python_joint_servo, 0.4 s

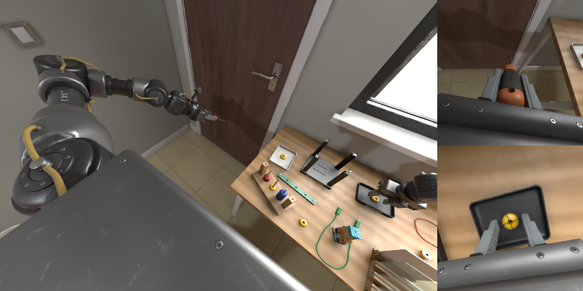R joints 74 36 -85 60 -65 -15 -69, 670 -377 32, 26 -2 -97, -3 -100 1, 42. L joints 98 77 -121 116 -19 -19 -85, 553 415 159, 70 -25 -67, -34 -94 0, 32. Torso joints 717. Base. Camera 112 44 646, 50 36 -79, 59 -81 0
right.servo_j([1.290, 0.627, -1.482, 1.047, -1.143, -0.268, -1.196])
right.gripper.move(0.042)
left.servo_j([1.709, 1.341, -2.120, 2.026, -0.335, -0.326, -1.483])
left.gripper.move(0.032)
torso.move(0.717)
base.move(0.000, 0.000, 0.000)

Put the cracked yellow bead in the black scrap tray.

right.servo_j([1.458, 0.676, -1.497, 1.172, -1.303, -0.206, -1.089])
left.servo_j([1.708, 1.343, -2.120, 2.026, -0.332, -0.326, -1.485])
left.gripper.move(0.000)
